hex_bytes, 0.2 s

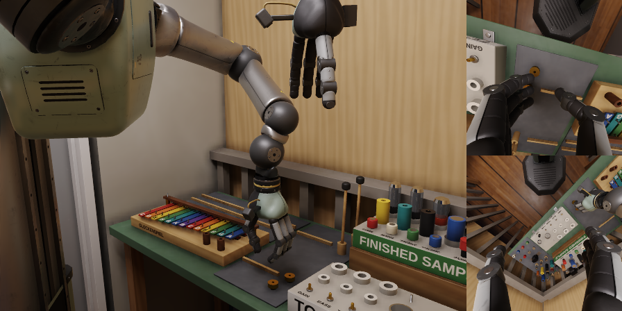R 132 65 678, 0 100 0, -4 0 100, 126, tips 0 -75 145, 23 74 147, 0 74 147, -23 74 147. L 67 444 901, -1 100 0, -80 0 60, 34, tips 0 27 145, 23 -25 147, 0 -25 146, -23 -25 147. Base. Camera 531, -1 24 97, 100 3 0

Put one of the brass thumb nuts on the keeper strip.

7FF7F380080080080000080080080080080080080080080080080080088870E8FA7F87FE927BB0800800800800800800800800800800800800800800800
